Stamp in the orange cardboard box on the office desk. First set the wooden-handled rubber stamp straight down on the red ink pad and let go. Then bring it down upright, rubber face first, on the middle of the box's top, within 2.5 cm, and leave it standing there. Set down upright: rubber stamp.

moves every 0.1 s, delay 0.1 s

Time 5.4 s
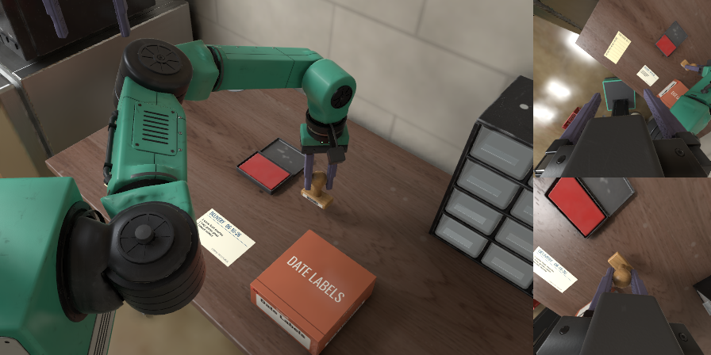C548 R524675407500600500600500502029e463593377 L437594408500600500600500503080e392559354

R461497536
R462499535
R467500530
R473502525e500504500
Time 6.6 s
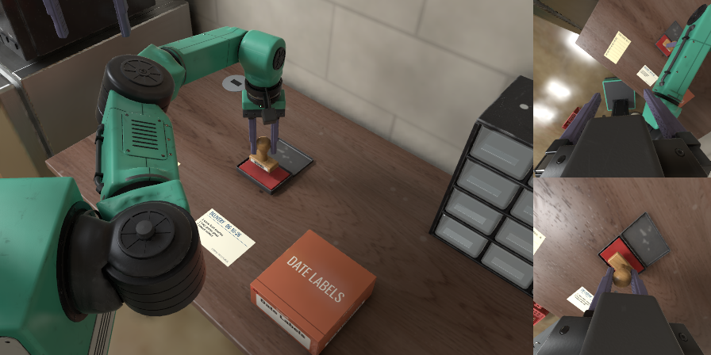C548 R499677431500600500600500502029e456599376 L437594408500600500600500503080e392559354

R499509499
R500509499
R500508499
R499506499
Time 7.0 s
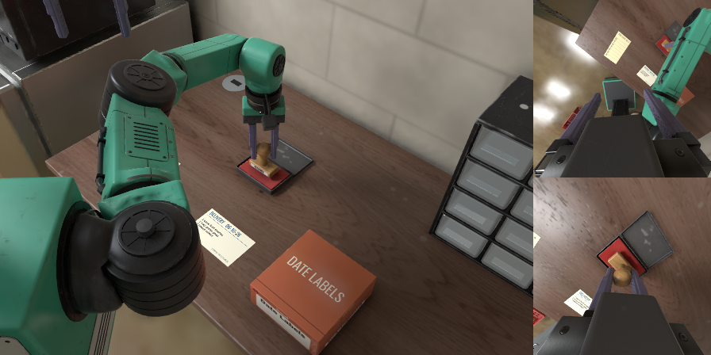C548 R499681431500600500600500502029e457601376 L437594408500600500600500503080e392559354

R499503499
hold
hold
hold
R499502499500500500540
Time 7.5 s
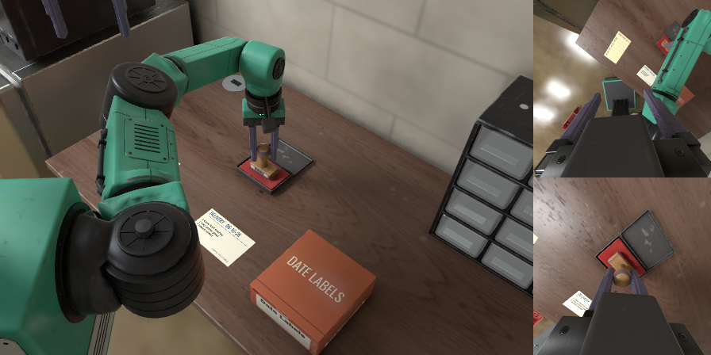C548 R499682431500600500600500502029e457602376 L437594408500600500600500503080e392559354

R499502499500500500540
R499502499500500500540
R500500499501500499529
hold
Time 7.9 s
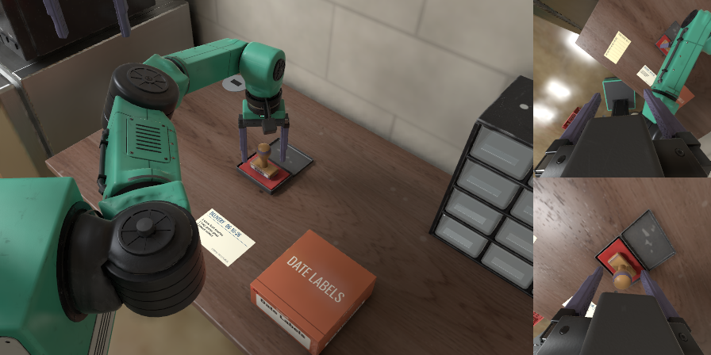C548 R499683431500600500600500502069e457602376 L437594409500600500600500503080e392559354

R499498498500500500500
R499498499
hold
hold
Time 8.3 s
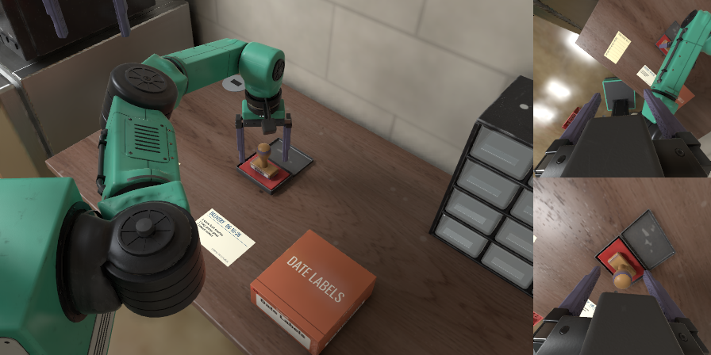C548 R499683431500600500600500502080e457602376 L437594408500600500600500503080e392559354

hold
hold
R499497498
hold
R499498499
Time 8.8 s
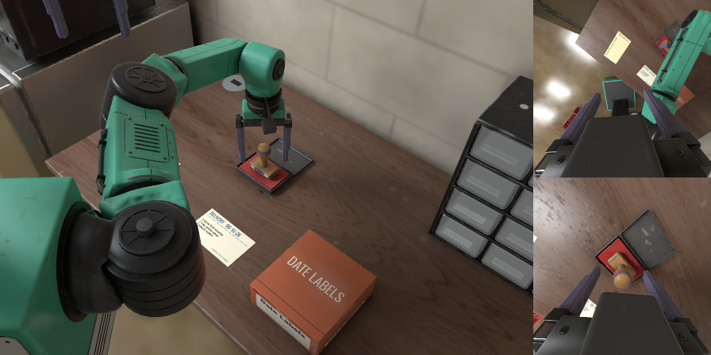C548 R499682431500600500600500502080e457602376 L437594408500600500600500503080e392559354

hold
hold
R500498499500500500460
R499498499500500500460
R499498499500500500460
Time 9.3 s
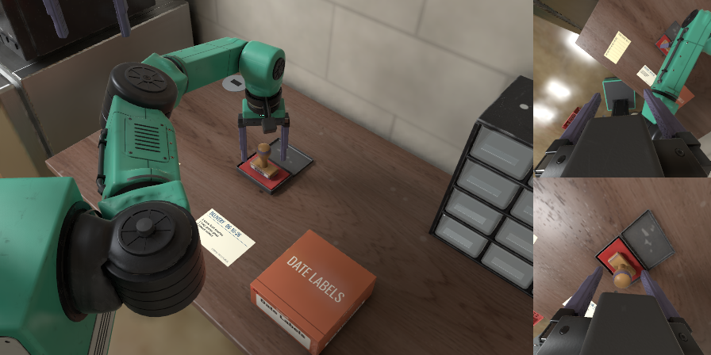C548 R499682431500600500600500502055e457602376 L437594408500600500600500503080e392559354

R499499499500500500460
hold
hold
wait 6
Re501497500
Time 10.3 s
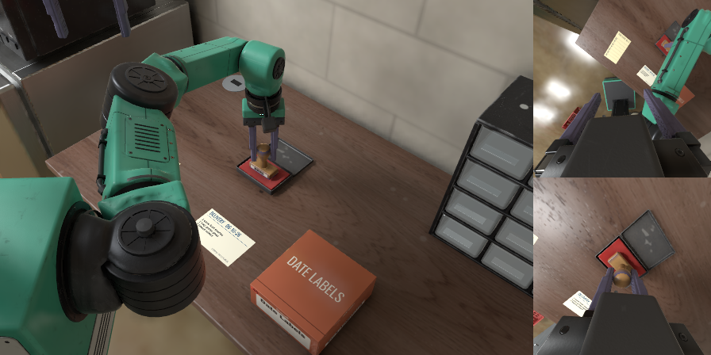C548 R499682431500600500600500502029e457602376 L437594408500600500600500503080e392559354

Re503492500
Re505489501
Re507484501
R500497497e508479500
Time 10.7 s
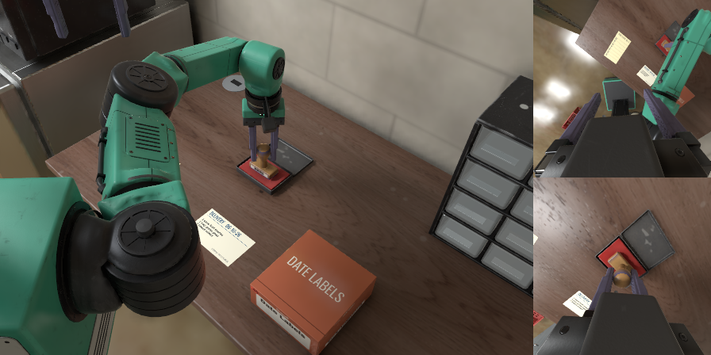C548 R499682431500600500600500502029e457601376 L437594408500600500600500503080e392559354

R501490494
R502482488
R506478475
R508477464
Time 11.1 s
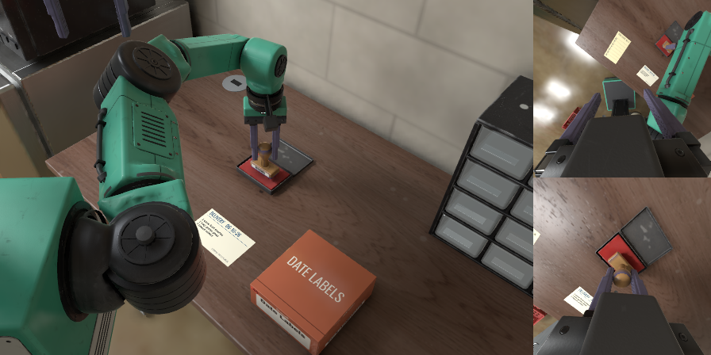C548 R500678428500600500600500502029e457593376 L437594408500600500600500503080e393559354

R511479456500500500500e488472489
R513483452e494470488
R513486450e501469488
R513488449e505468487
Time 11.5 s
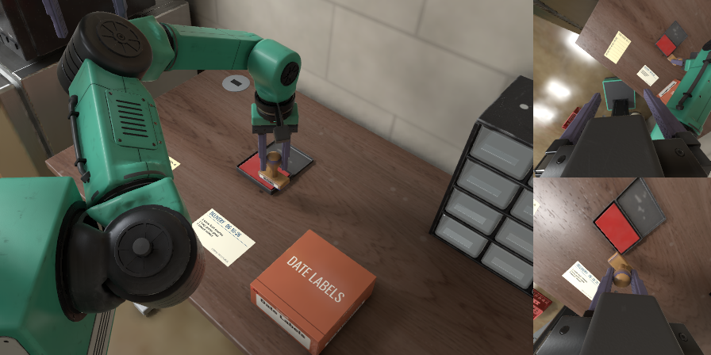C548 R505670411500600502600500502029e451580371 L437594408500600500600500503080e393559354

R513490449e506474488
R513492449e505481490
R514493449e506485492
R514494449e508486493
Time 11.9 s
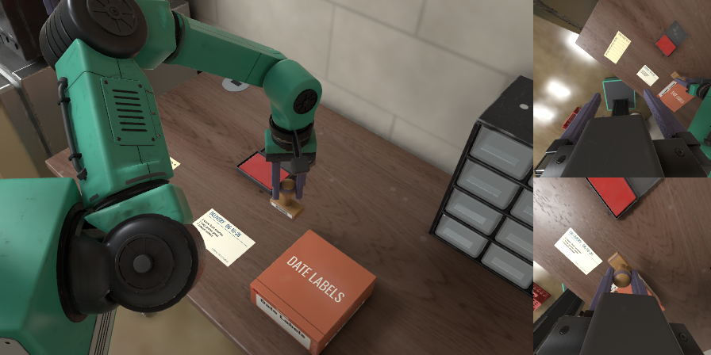C548 R511666388500600501600500503029e453568365 L437594408500600500600500503080e393559354

R514495450e511487494
R513497453e514488495
R511499458e515490496
R509501466
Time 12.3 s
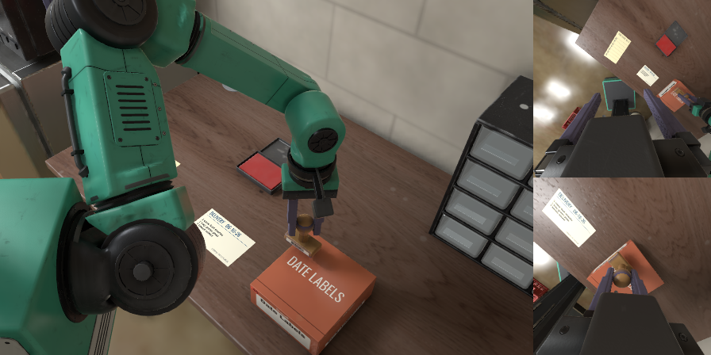C548 R516664367499600501600501503029e459561362 L437594408500600500600500503080e393559354

R506503475
R504503483
R501501492
hold
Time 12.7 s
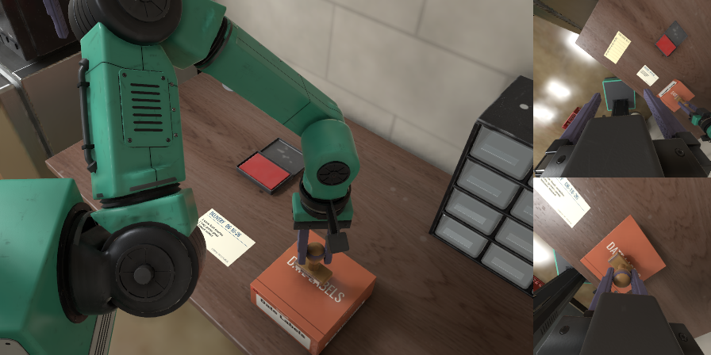C548 R519666355499600500600501503029e465559361 L437594408500600500600500503080e393559354

R499499499
hold
R500502499
R500507499
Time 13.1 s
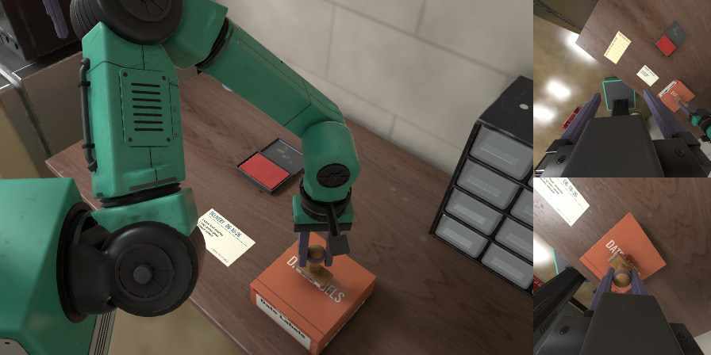C548 R519666355500600500600500502029e465559361 L437594408500600500600500503080e393559354

R499510499
R499509499
R499507499
R499505499
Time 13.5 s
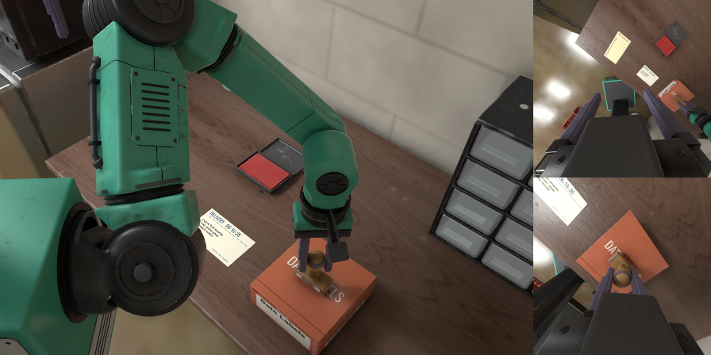C548 R520670355500600500600500502029e468560362 L437594408500600500600500503080e393559354

R499503499
hold
R499502499500500500500
hold
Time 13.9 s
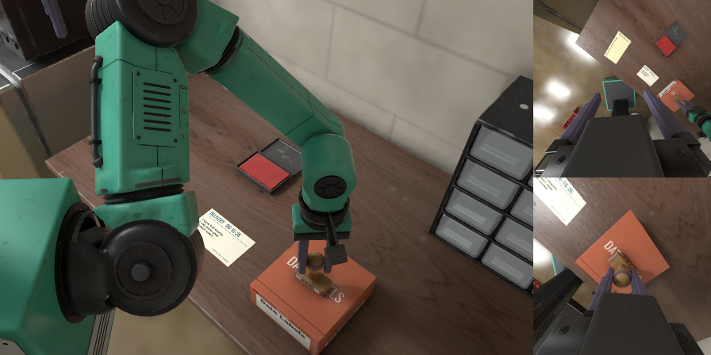C548 R520671355500600500600500502029e468561363 L437594408500600500600500503080e393559354

hold
R500503499500500500540
R500503499500500500540
R500502499500500500540
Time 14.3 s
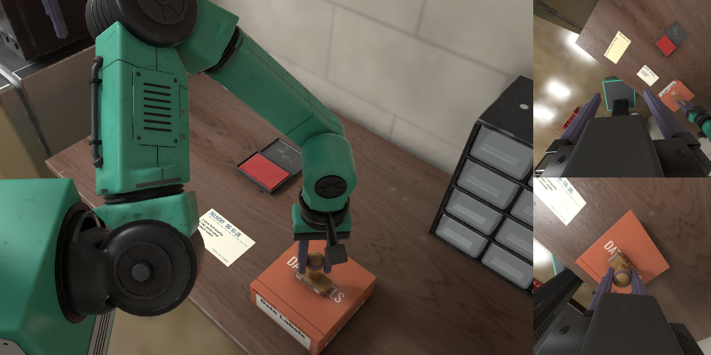C548 R520671355500600500600500502029e468561363 L437594408500600500600500503080e393559354

R500502500500500500540
R499499500500500500512
hold
hold
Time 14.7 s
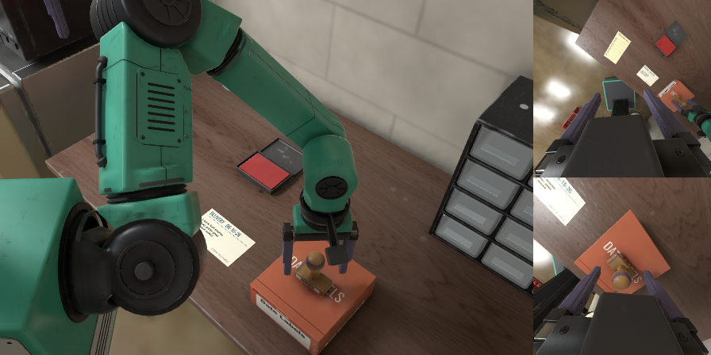C548 R520671355500600500600500502080e468561363 L437594408500600500600500503080e393559354

hold
hold
R500500499e507492494
Re514485488
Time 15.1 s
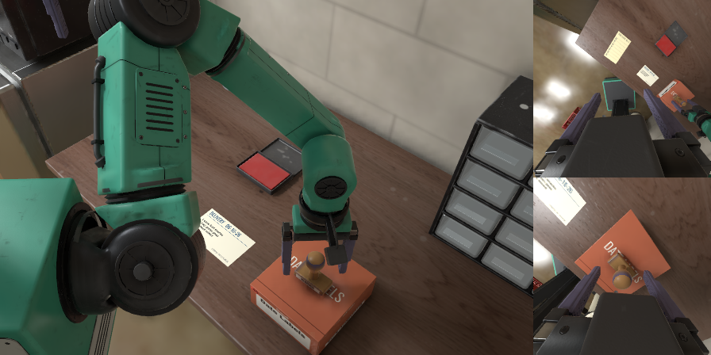C548 R520671355500600500600500502080e468561363 L437594408500600500600500503080e393559354

Re514485487
R499489499e502486486
R499473499
R499459499
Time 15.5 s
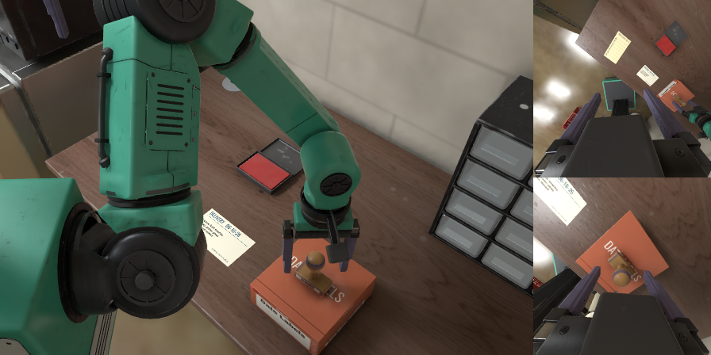C548 R520668355499600500600501503080e473555357 L438594408500600500600500503080e393559354

R498451499
R498453499500500500500e472492481
R499461498e480494484
R500474498e489497491
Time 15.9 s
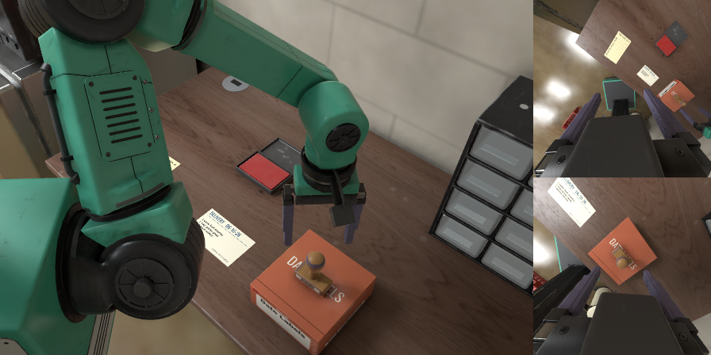C548 R519648355500600501600500502080e459550349 L437594408500600500600500503080e393559354

hold
R500498500
hold
hold
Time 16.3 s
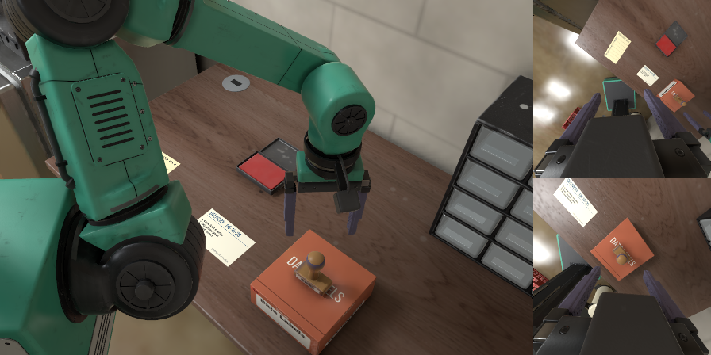C548 R520644355500600500600500502080e456549346 L437594408500600500600500503080e393559354

hold
hold
hold
hold
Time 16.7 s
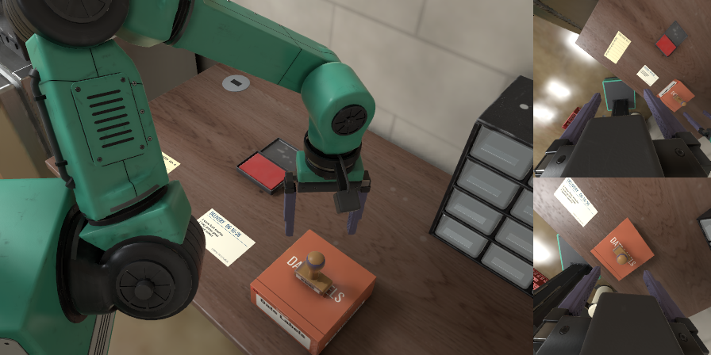C548 R520644355500600500600500503080e457549347 L437594408500600500600500503080e393559354

hold
hold
hold
hold
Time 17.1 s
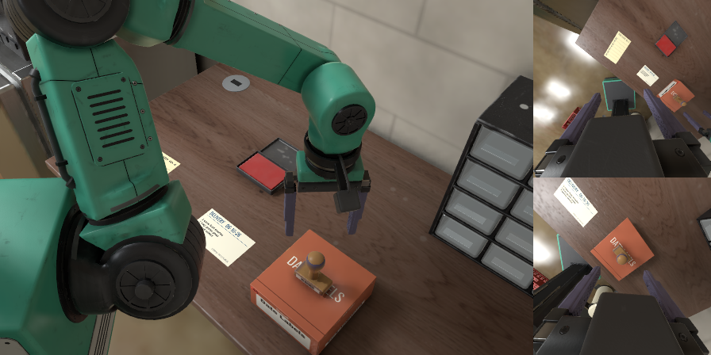C548 R520644355500600500600500503080e457549347 L437594408500600500600500503080e393559354

hold
hold
hold
hold
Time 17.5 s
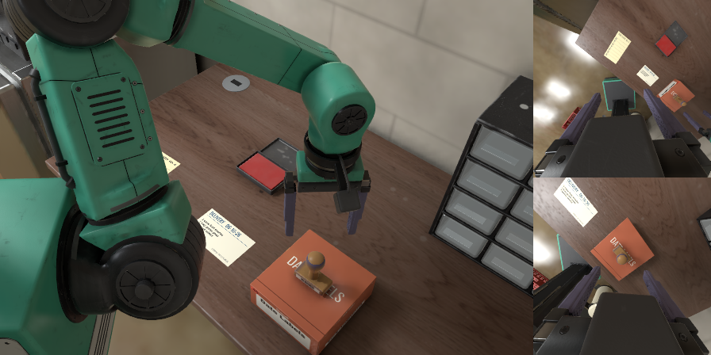C548 R520644355500600500600500503080e457549347 L437594408500600500600500503080e393559354

done
